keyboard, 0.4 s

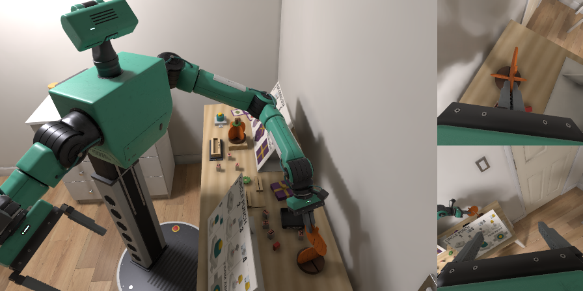R -288 485 289, 73 67 -14, -32 15 -93, 110. L 242 871 602, 17 87 -46, -94 0 -35, 2. Base. Camera 1034, -5 63 78, 100 8 0

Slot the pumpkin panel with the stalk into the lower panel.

L> f18 x2
